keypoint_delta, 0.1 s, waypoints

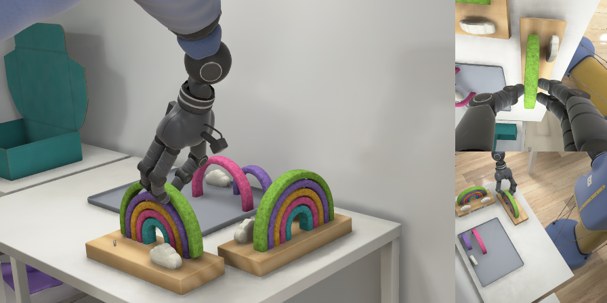R -131 429 1298, -34 89 30, -68 -1 -73, 21, tips 0 -23 177, 15 20 178, -15 21 178. Camera 1389, -2 27 96, 100 6 0

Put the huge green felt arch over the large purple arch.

R500509499490499492511500515t500509497i500493498m500494497
